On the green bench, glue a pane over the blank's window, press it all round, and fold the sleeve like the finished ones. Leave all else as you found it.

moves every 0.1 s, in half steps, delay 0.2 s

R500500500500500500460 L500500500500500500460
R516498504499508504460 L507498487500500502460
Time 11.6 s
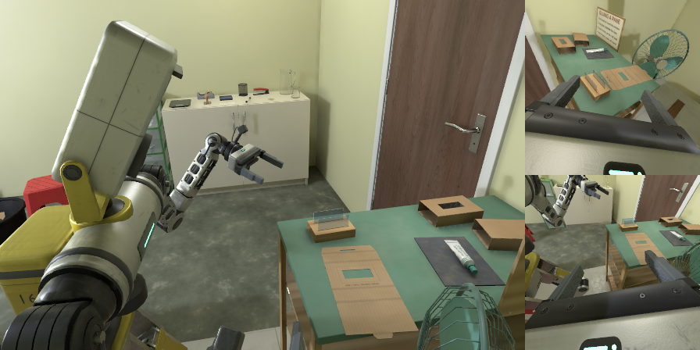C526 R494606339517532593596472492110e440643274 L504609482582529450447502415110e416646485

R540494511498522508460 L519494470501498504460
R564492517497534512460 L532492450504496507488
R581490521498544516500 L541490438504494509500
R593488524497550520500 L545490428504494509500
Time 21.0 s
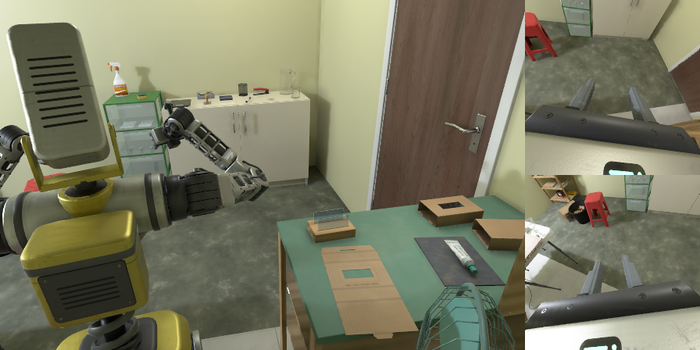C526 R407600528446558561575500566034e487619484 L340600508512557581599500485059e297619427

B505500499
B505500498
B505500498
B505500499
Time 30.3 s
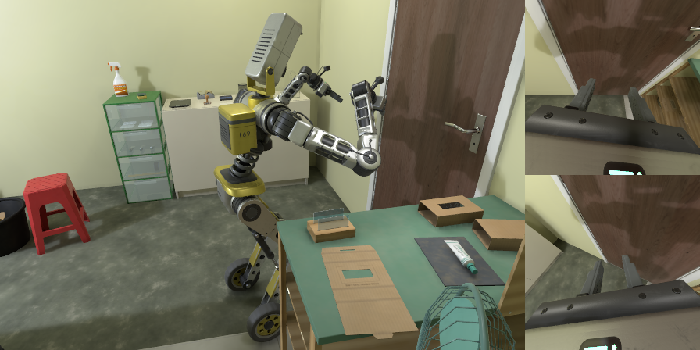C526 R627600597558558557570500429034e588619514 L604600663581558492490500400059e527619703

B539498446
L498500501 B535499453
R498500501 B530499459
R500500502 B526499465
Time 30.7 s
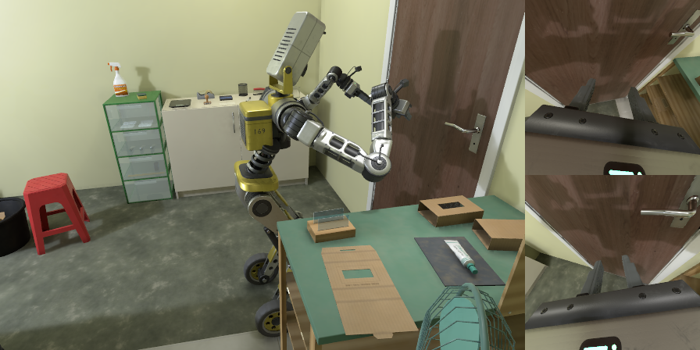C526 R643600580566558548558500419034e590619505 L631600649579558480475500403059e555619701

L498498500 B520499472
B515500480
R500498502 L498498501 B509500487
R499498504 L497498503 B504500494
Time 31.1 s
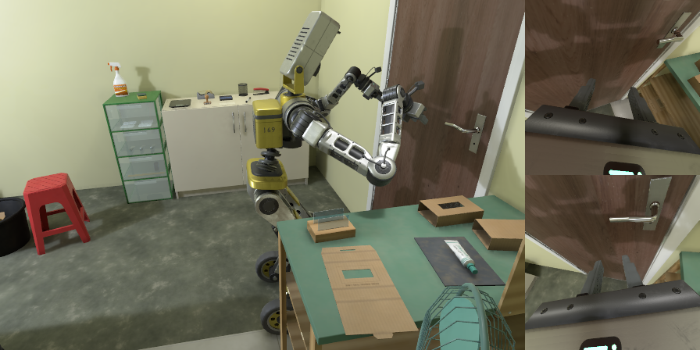C526 R652600567571558540549500413034e592619498 L647600637576558471465500406059e578619697

R500500502 B501500496
B501500492
B503500484
B504500476
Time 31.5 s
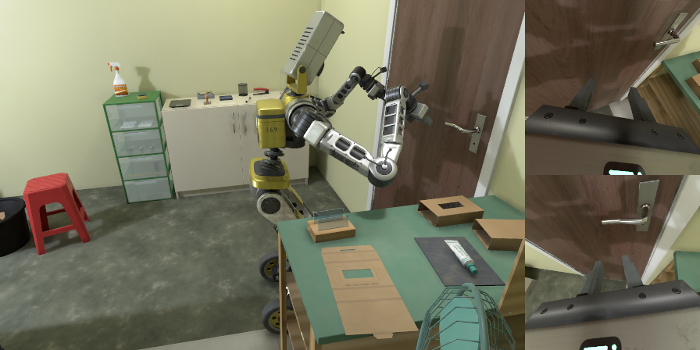C526 R654600564572558538546500411034e592619497 L651600634576557469462500407059e583619696

R500500498 L502502499 B505500470
L500500498 B506500463
L500500498 B508500457
L500500498 B508500451
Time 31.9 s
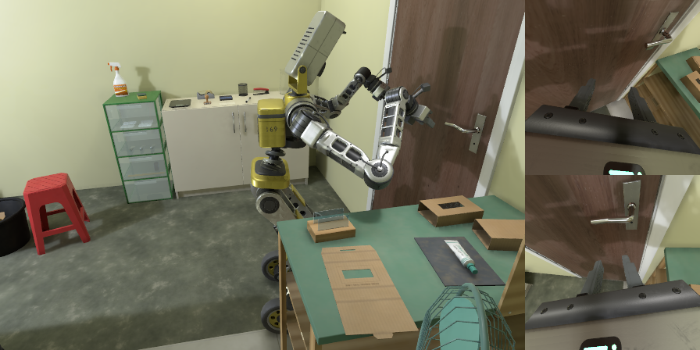C526 R653600554575557532539500408034e585619491 L655600624573557463455500411059e594619689

B509500445
R499500498 B510499440
L500500498 B511499435
B511499430
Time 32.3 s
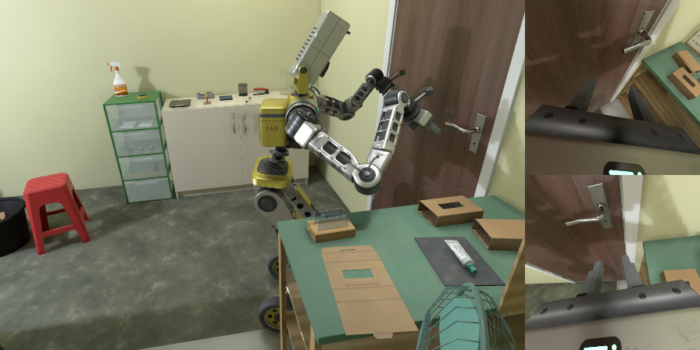C526 R649600534579557520525500403034e571619482 L662600603567557452442500419059e613619676

B511499426
B512499424
B513499421
B513499418
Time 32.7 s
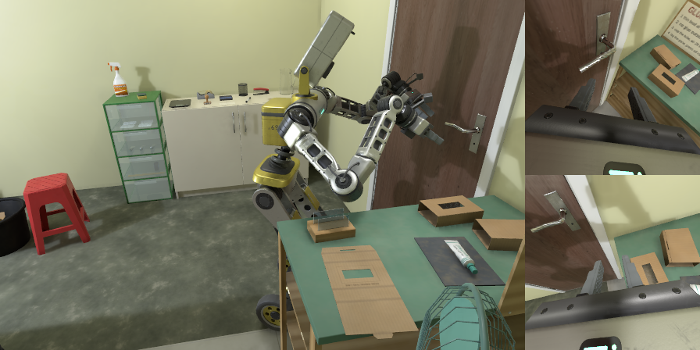C526 R638600508582557503504500400034e551619473 L666600572555557439426500433059e634619654

R498500500 B513499416
R498500500 B514499416
B514499415
B514499415
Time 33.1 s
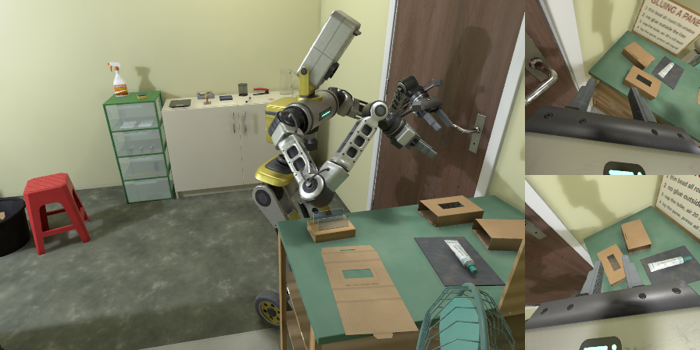C526 R619600481580557483479500402034e526619469 L662600537538558428412500453059e651619624

B513499416
B513499417
B513499419
B513499422
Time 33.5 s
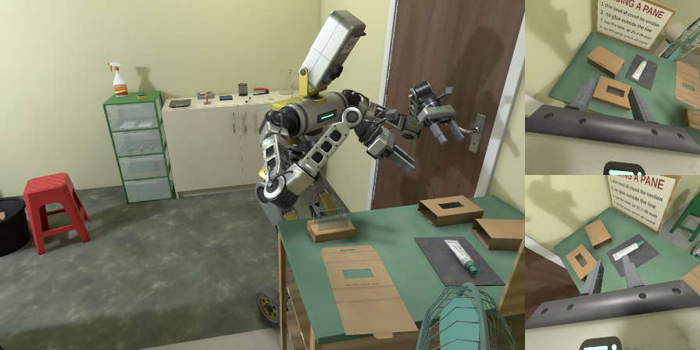C526 R597600462574558466458500409034e506619471 L651600507521558421403500474059e659619598

B512499425
B511499428
B511500432
B510500437
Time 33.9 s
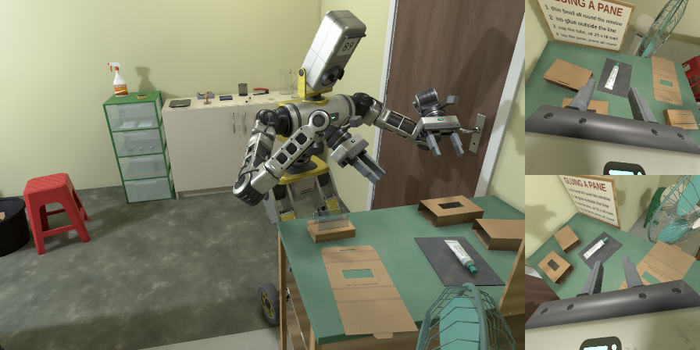C526 R570600447564558449438500422034e483619477 L633600478502558418400500497059e662619565

R502500500 B509500442
B509499447
B508499453
B507500459
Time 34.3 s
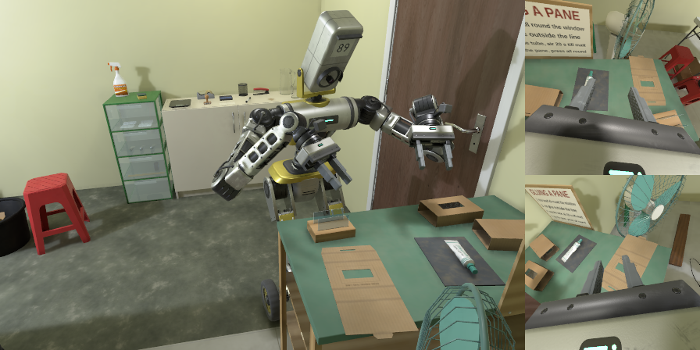C526 R546600441553558438424500435034e466619487 L613600459486558419401500517059e659619539

R502500500 B505500466
L501500502 B504500473
B503500480
L502500500 B502500486
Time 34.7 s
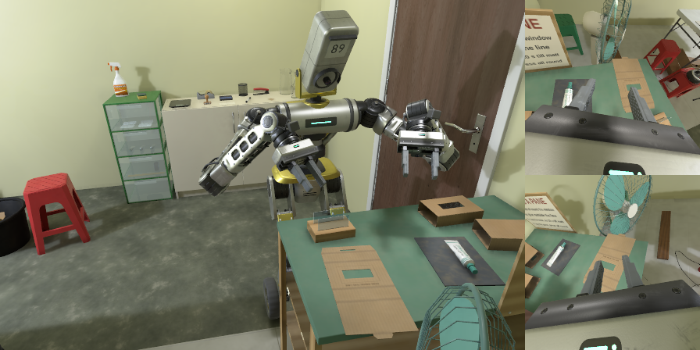C526 R528600439544558431416500446034e455619496 L597600448475558422405500530059e653619519

R502500500 L504500501 B501500493
R502500500
hold
hold
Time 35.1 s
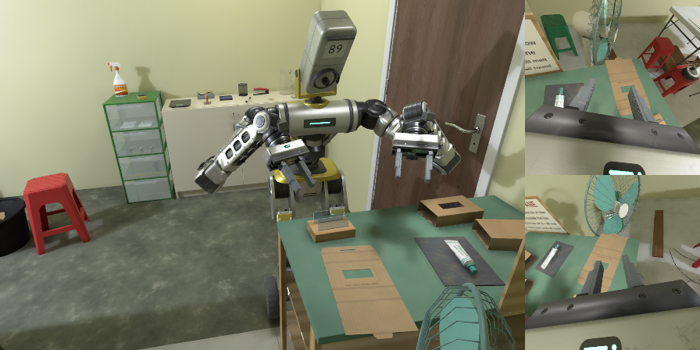C526 R523600439542558430414500449034e453619497 L593600446473558423406500533059e651619516

hold
R501498504510506482500 L521522499500496500500
R502496509522512460500 L544544498500492500500
R503496513531516446500 L563564496500488500500
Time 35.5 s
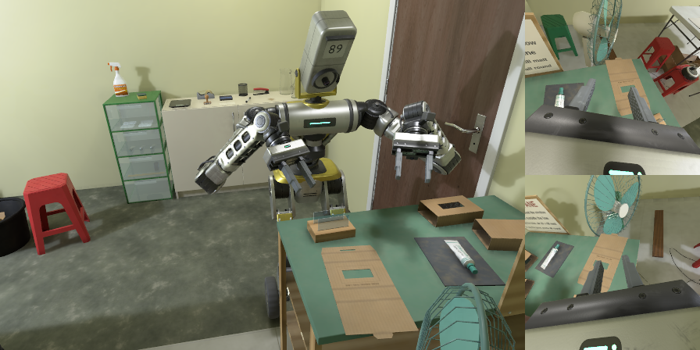C526 R524600439542558430414500449034e453619497 L593600446473557423406500533059e652619517

R503496515537520437500 L573576494500486500500
R503494515545520430500 L581584494500484500500
R502492517549520429500 L583586495500482500500
R502492517555518431500 L583586495500482500500
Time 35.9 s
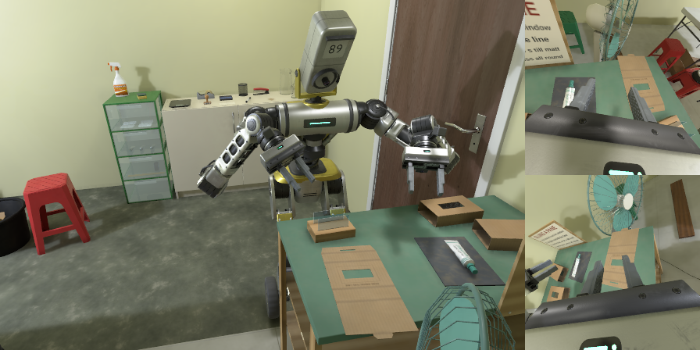C526 R524599442557553437419549468034e456627501 L608615445480557421403500524059e660626533

R502494519558516433500e530538511 L581584494500484500500
R502492519564514437500 L571572494500486500500
R502492519567512442500 L556558497500488498500
R500492516570510444500 L537538498500492498500
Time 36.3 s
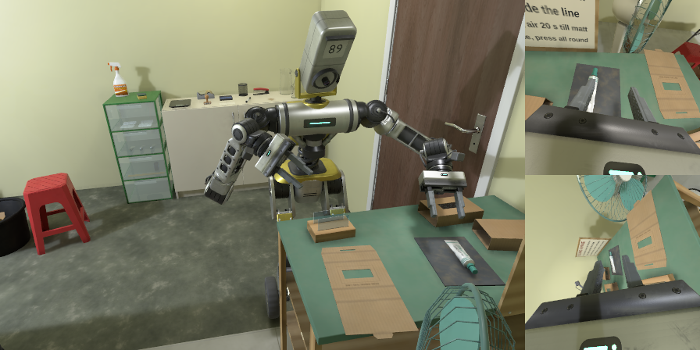C526 R524597445573545448448585501034e459633503 L623631444489557419401500513059e664628545

R500494518573508449500 L521522499500496500500
R499492520577504452500 L508508500
R499492520580502457500e523510497
R499492520583500462500e522506495
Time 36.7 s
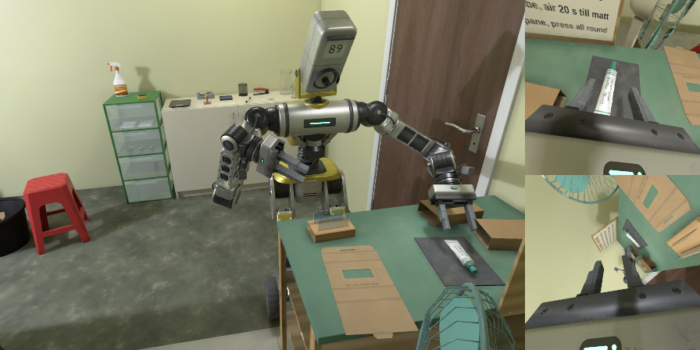C526 R525596449586535463487585551034e465638504 L632640443494557418400500508059e665628551

R499492520584498466500e515504495
R497492520585494470500e509500496
R497492520586492475500e507498496
R497492520585490480500e494494499
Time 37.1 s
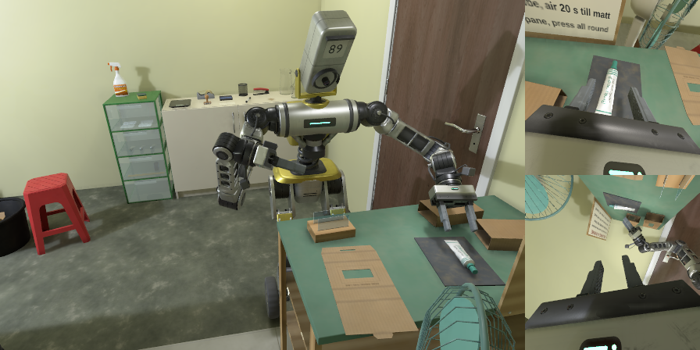C526 R524594454596524485507533594034e469640503 L633640444494557418400500507059e665628551

R498492518580490483500e477492503
R496492516569490487500e470490505
R497496512555492492500e468490507
R499498506531494497500e476492505
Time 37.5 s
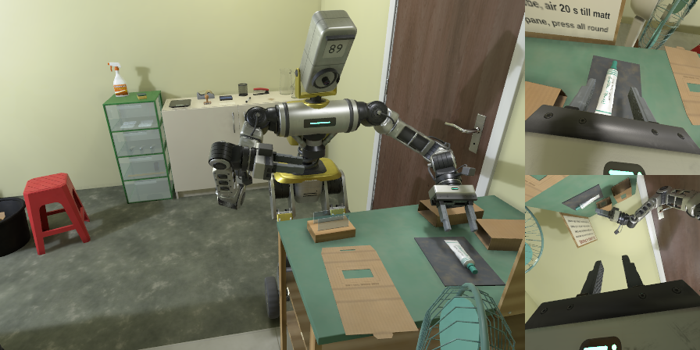C526 R524592458599514504500473596034e466638504 L632640444494557418400500507059e665628551

R500500502
hold
hold
L499514487500502500488
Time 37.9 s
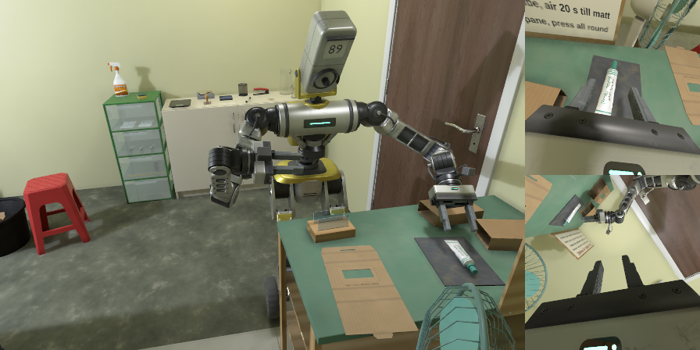C526 R523591460599511510496454589034e463637504 L632640444494557418400500507059e665629551

L498528475
L495538466500504500500
L496542462500506500500
L496542464500506500500
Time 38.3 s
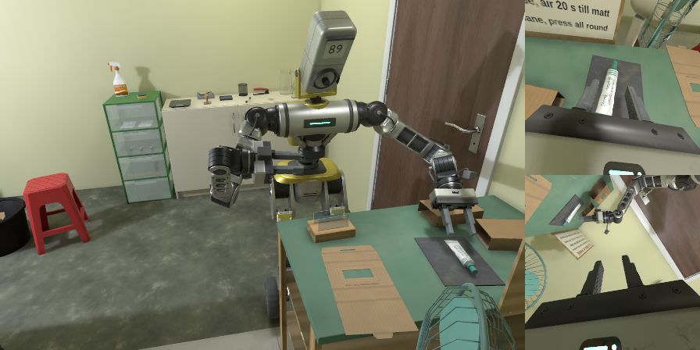C526 R523591460599511510496455589034e463637504 L632643441493558419400500508047e664630550

L497538469
L497530477
L498520483
L498512491
